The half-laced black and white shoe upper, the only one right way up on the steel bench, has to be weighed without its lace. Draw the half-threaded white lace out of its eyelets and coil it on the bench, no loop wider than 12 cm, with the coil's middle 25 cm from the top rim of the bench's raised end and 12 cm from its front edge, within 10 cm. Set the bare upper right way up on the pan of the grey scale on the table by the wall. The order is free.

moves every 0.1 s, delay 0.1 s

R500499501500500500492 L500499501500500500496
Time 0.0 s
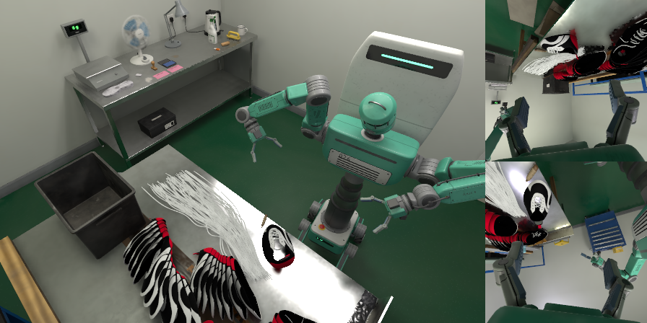C546 R529731486550562440586466537116e576657507 L623739409419558499512516402116e745673411

R501504497500497503500 L498500498502497499500
R502513490499491508482 L494501494507493498491e489498497
R503520485499487512500 L490501490510489497500e484497495
R503522483499486513475 L488503488512487496490
R504522483498486513500 L488503488512486496500
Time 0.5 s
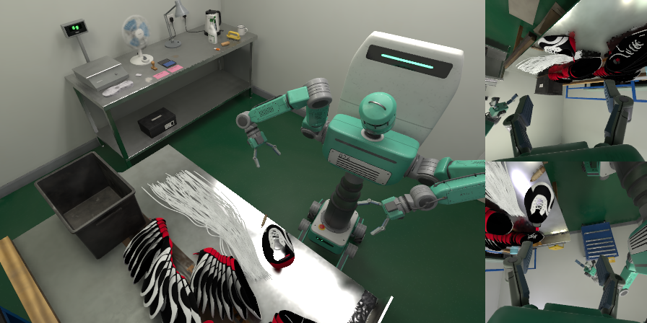C546 R530738480550569447583479551090e577659502 L620740404421562496526527407103e739671410

R503522484498486513490 L488503489512486496495
R503523484498486514500 L487502489512486497500
R503523483499486514491e504505492 L487503489513486497495
R504522483499486514500e503502497 L487505489512486498500
R503521484498486514491e499499502 L487504490512486498495
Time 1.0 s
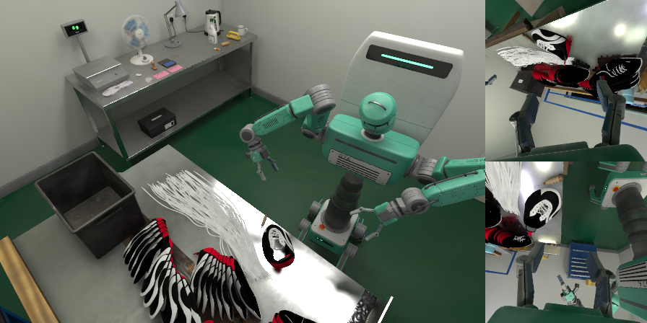C546 R532751471545579457570499572071e579662498 L613743398427568492550545426092e728667411

R503521484498486513500e498500501 L486504492512485497500
R503522484499486513492e496500502 L486505492512485497495
R503522483499486514500e498501499 L485505492511486498500
R503521483498486514491e499503495 L486505493512486499496
R503522483498486513500e498505493 L486505494512485499500
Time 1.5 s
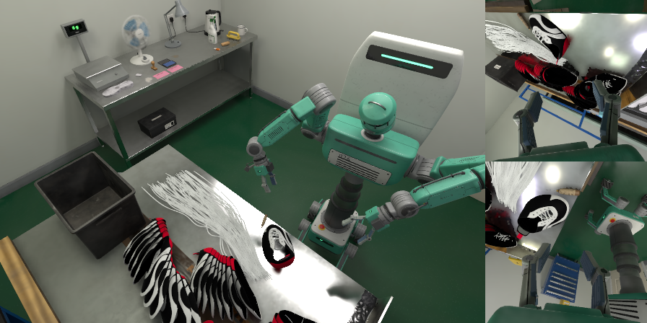C546 R533763461534587466546516587044e578662498 L605746393432573489568556453078e715665411

R503522483499486513491e494503497 L486506495511485498495
R502522483498486514500e494503497 L485506496511485498500
R502521484498486514491e495505495 L485506496512485499495
R503521484498486514500e496507492 L485506497512485499500
R504521482499486513491 L486507497511485499495
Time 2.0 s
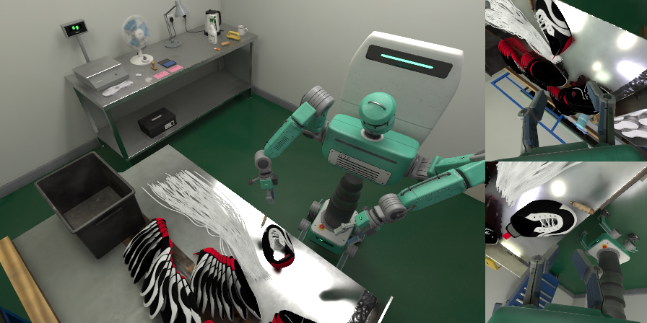C546 R534776452520593470517526595026e576664496 L597750390438577488578561487068e703665412

R503522483499486513500e494509490 L485506499511485499500
R503522483498486514497e488508494 L485507499511485499496
R503524484498488511500e485510492 L485508500511485499500
R503529485499492508500e485516486 L486508501511485499495
R503531488499496504500e483520484 L486508501511484499500
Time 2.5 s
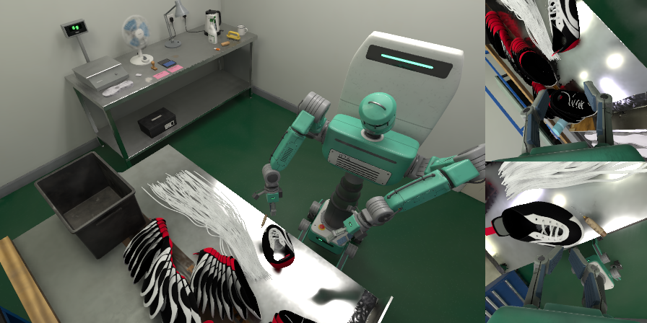C546 R536789443507596472490529595013e571669491 L589755389443581488579558521054e691667414

R503529490e482520485 L486508501511484499495
R502520494 L486508503511485499500
L486508504511485499496
R501500501 L486508504511485499500
L487508505511485499495
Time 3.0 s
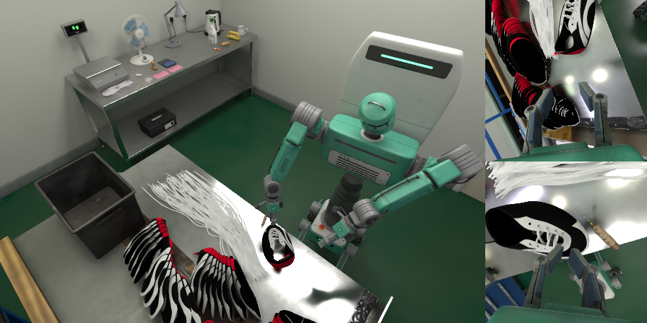C546 R536799440507596471489529595013e566674487 L581760390448585489569549553045e679669416

L487509505511484499500
L487509505510484499495
L487510507510484498500
L487510508511485498496
L488509508511485499500
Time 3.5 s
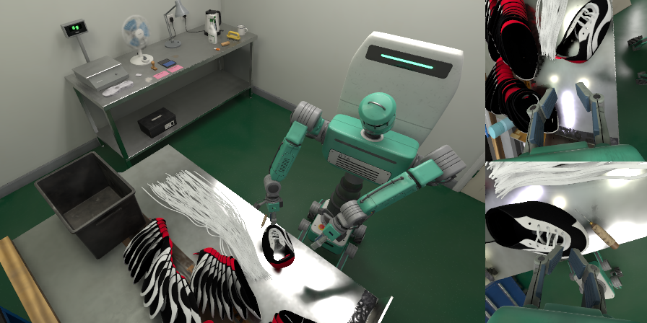C546 R536799440507595471489530595013e566674487 L574766393454588492551534579031e668673419

L489510507510484499495
L489509508510484498500
L489509509510484498496
L489510510510484498500
L490510510510484498495
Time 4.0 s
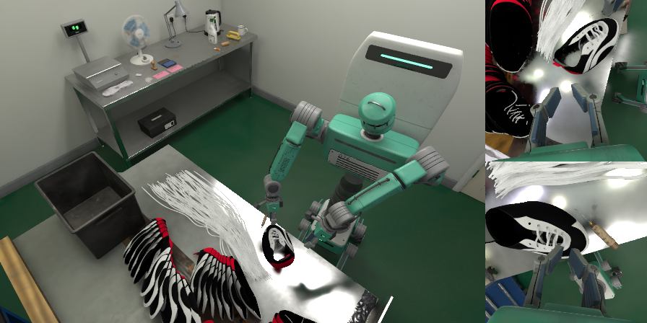C546 R536799440507596471489529595013e566674487 L567772397458591496526516595022e659678423

L490510510511485498500
L490510511511485498496
L491510511510484497500
L491510512510484497497
L492510512510484497500e487516500
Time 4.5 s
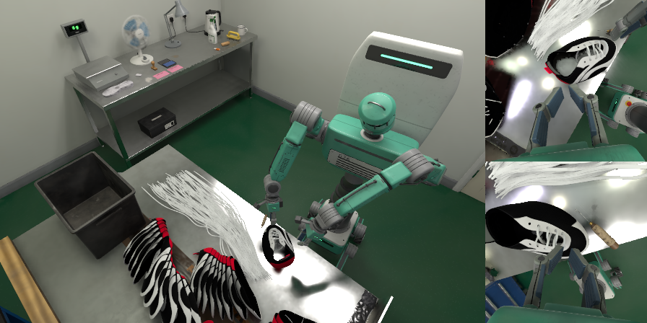C546 R536799440507596471489529595013e566674487 L561778403463593503498496600009e651684426

L493510512510484496500e490517494
L493510513510485496500e491519491
L492509513509485496491e492519491
L493511512509485496500e492521491
R501498500 L493513512509485497500e491521492
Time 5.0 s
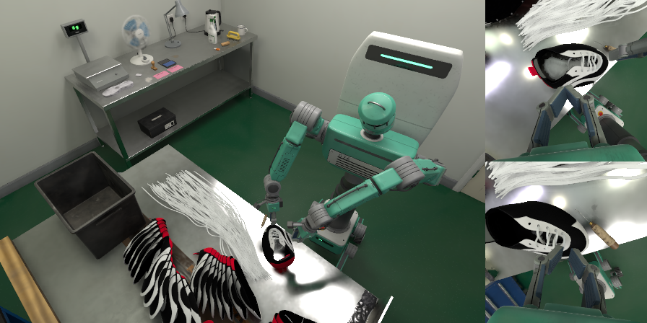C546 R536799440507595471489530595013e566674487 L556784409468594509469480593000e647692423

L493518510507490498500e490524492
L492521507503495499500e490526492
L495518504e492522494
L498508502
hold
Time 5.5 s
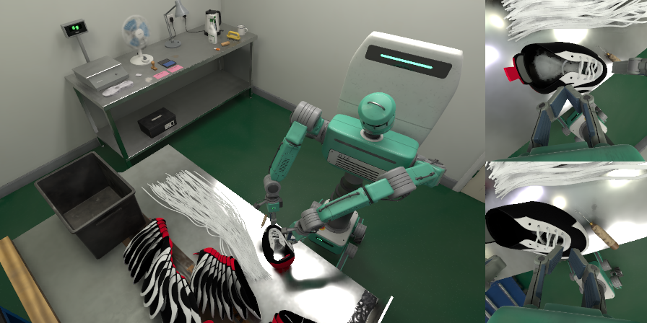C546 R536799440507596471489529595013e566674487 L553793412470595512460476588000e643701421

hold
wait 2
L502498500
R502497501 L503497500
hold
hold
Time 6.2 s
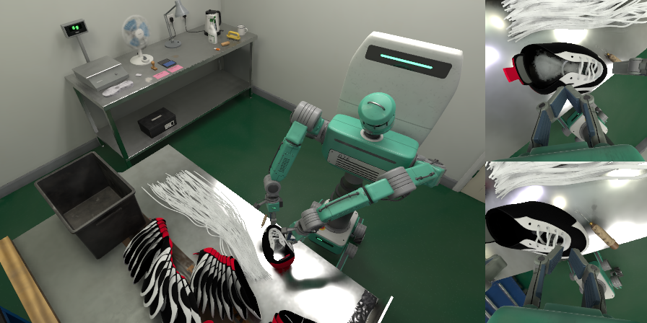C546 R536798440507596471489529595013e566674487 L553793412469594512460476588000e643701421

R502498500
hold
R502500500 L501499501
R502507498 L499506502
R502514496 L496515503e493519496
R502517495 L494521504e492524495
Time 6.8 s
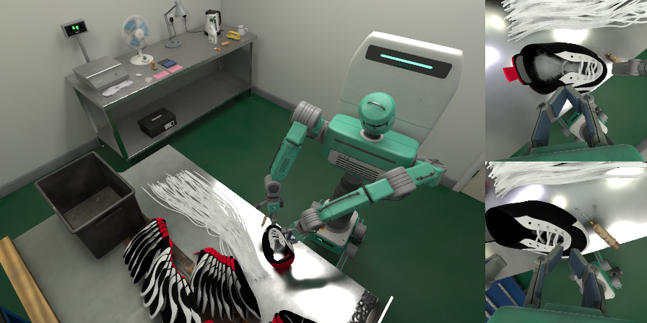C546 R537800439507596471489529595013e564676486 L552795413469594512460476588000e642703420

R502515495 L494521504e492524496
R502511497 L495516504e493521498
R502508498500500501500 L497511503e495517498
R502507498 L498509502e498515497
R503507498 L499507501
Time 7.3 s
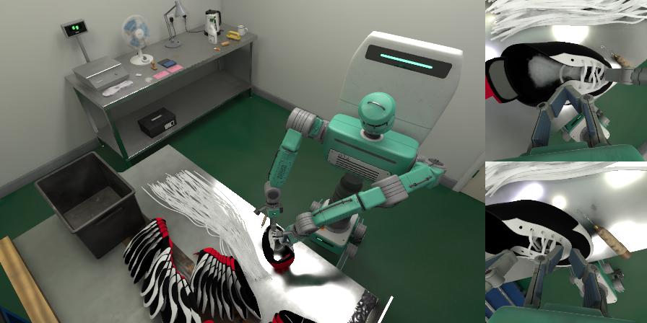C546 R537808437506596471488529595013e560681483 L549804414470594512460476588000e640712419

R502504499 L500504501
hold
hold
R500499500500500500487
hold
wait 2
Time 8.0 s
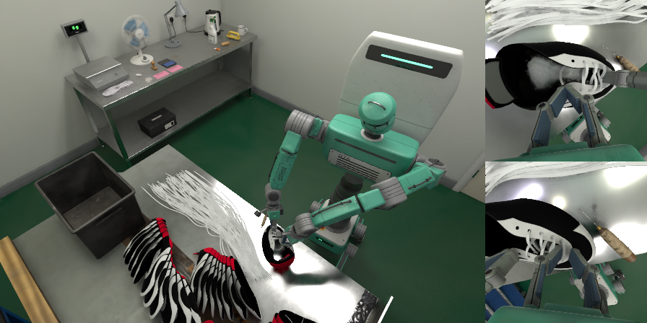C546 R538810437506596471488529595013e559682483 L549805414469594512460476588000e639713419

R501499500
hold
hold
hold
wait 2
R501490500
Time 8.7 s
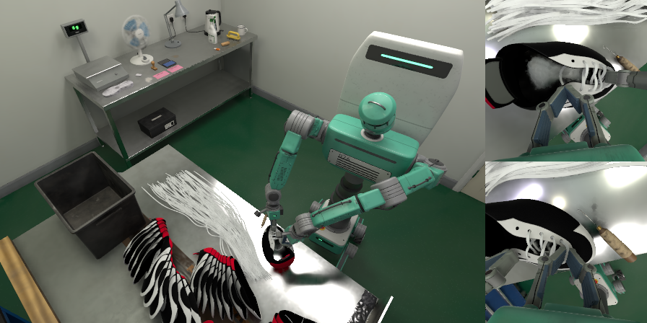C546 R538810437506596471488529595000e559682483 L549805414469594512460476588000e639713419

R501481500
R501477500 L501502501
R501477501
R500477501
R500476501
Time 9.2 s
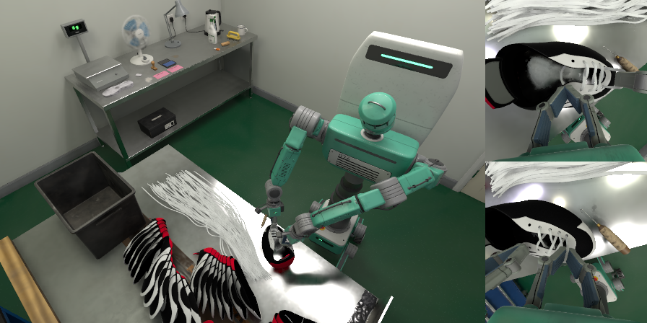C546 R538801437506596471488529595000e567676485 L548805414469594512460476588000e639713419

R501476501
R501475501
R501473501
R501474501
R500474500e506491508
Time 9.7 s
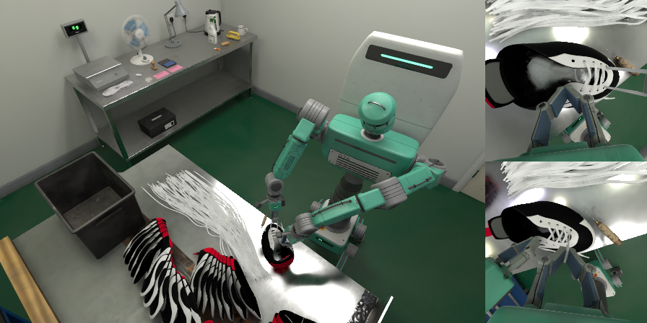C546 R538789437506596471488529595000e575670488 L548804414469594511460476588000e639712419

R500475500e505492509
R500475501
R501475501e507493508 L502506502
R501474500e502491510
R501475500e504492509
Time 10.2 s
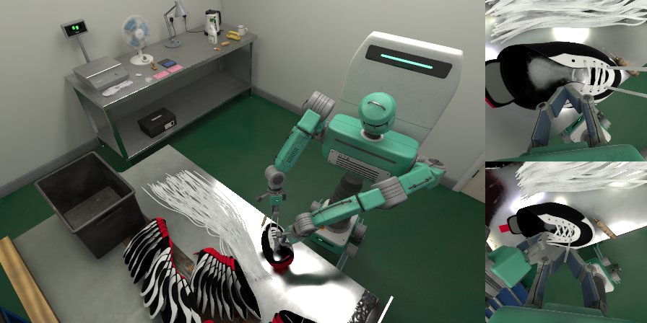C546 R538778437506596471488529595000e578665494 L548804414468594511460476588000e639712419

R500475501e508494506
R501475501e509496505
R501473500e505494509
R501473500e500493511
R500473501e502494510 L503509504501501499500
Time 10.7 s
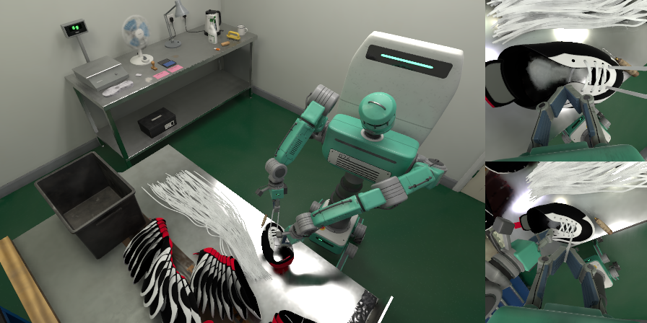C546 R538767437506596471488529595000e582661499 L548803413468594511460476588000e640712419

R500474501 L503511504
R500473501
R500472500
R500470500
R499470501
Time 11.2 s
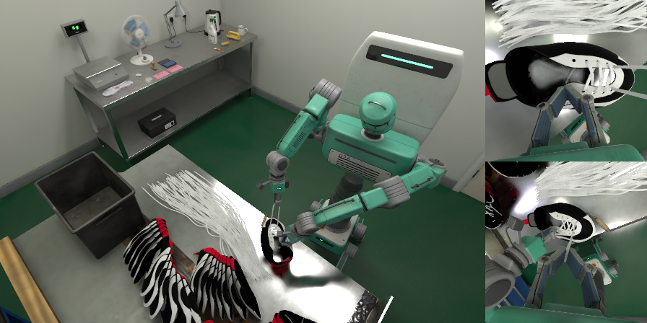C546 R538757437506596472488529595000e586658503 L548800413465593511460474588000e641710418

R499502501500500500500 L500503500500500499500
hold
hold
hold
R504499503
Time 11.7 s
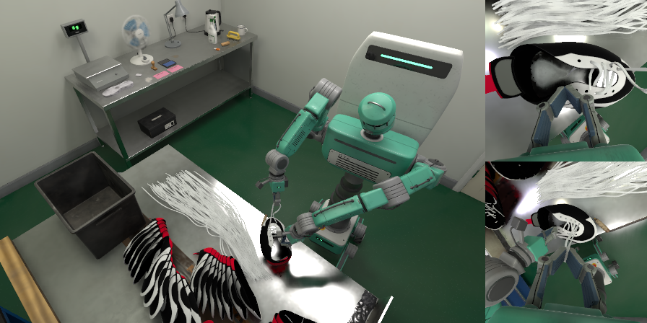C546 R537757437505596471489529595000e585658503 L547801412465593512459474588000e641710418

hold
hold
hold
hold
hold
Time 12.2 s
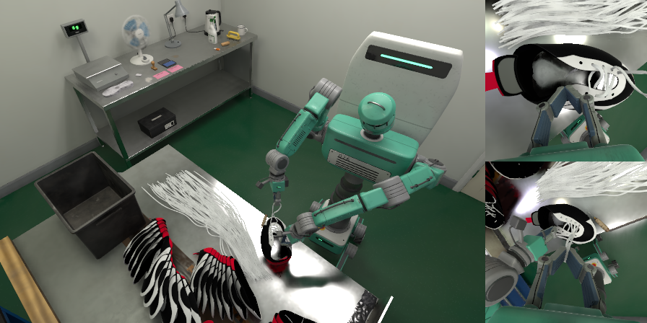C546 R537757437506596472488529595000e585658503 L547801412465593511459474588000e641710418

hold
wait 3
L502500501
L503502502500501499500
L503504503
L503504503
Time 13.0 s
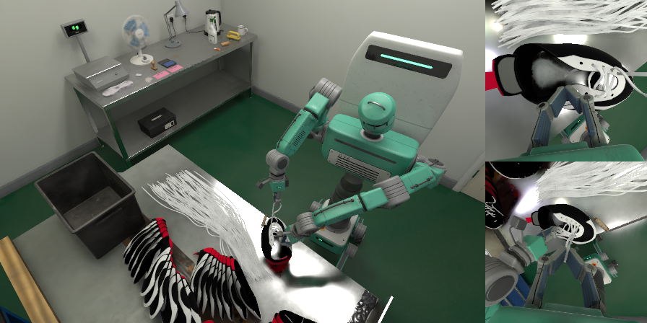C546 R538757437506596472488529595000e585658503 L548801413466593512460475588000e641711418

L503505503500500499500
L503506502500501498500
L503507502
L504508502500500498500
hold
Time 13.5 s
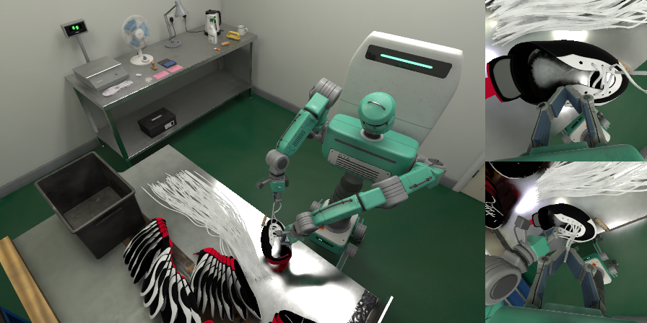C546 R537757437506596472488529595000e585658503 L548803414467594512461475588000e640711419

L503505500
hold
hold
hold
hold
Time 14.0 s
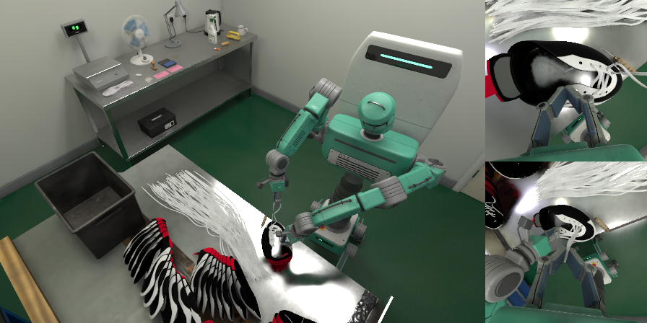C546 R537757437506596472488529595000e585658503 L548804414469594512460476588000e639712419

hold
hold
hold
hold
hold
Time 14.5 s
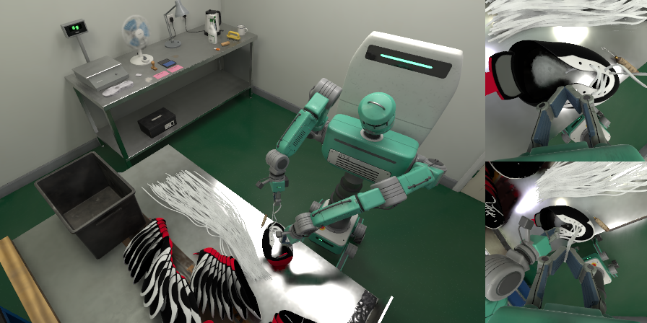C546 R537757437506596472488529595000e585658503 L548805414469594512460476588000e639712419

hold
hold
R502497500
R501495500
R501493500
R501492500
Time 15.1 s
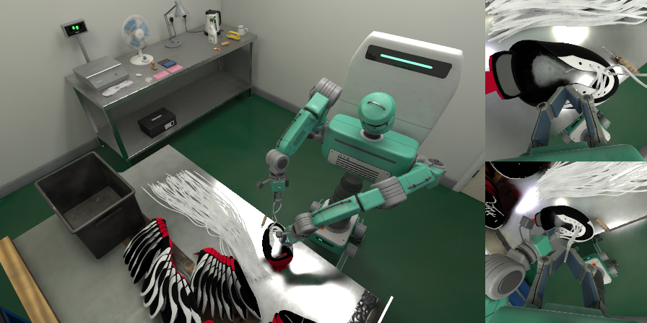C546 R537756437506596472488529595000e586658503 L548805414469594512460476588000e639712419

R501492500
R501492500
R501492500
R501495500
R501495500
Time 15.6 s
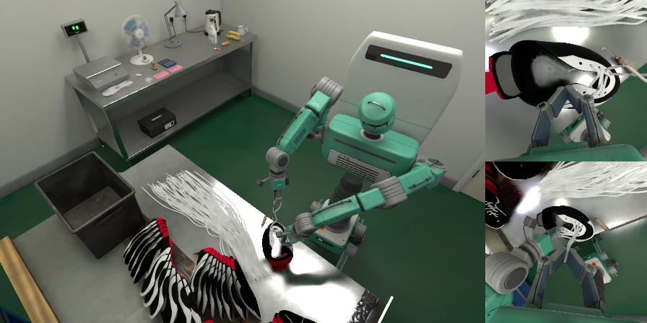C546 R537753437506596472488529595000e587657504 L548804414469594512460476588000e639712419

R501494500
R501492500
R501492500
R501492501
R501492501
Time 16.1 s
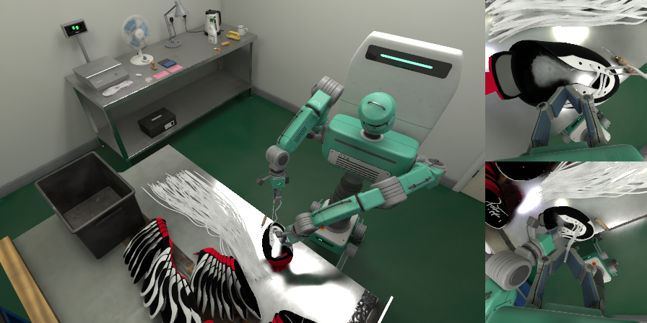C546 R537750437506596472488529595000e587657505 L548805414469594512460476588000e639712419

R501492500e494499502
R501492500e491499504
R501493500e492499503
R501493500
R502492500
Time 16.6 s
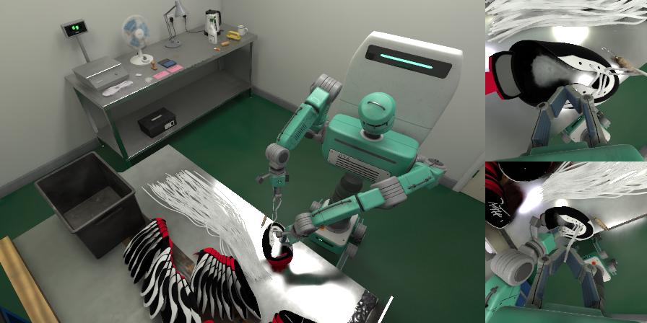C546 R537747436506596472488529595000e586656507 L548805414469594512460476588000e639712419

R501492500
R501492500
R501493500
R501493500
R501492500
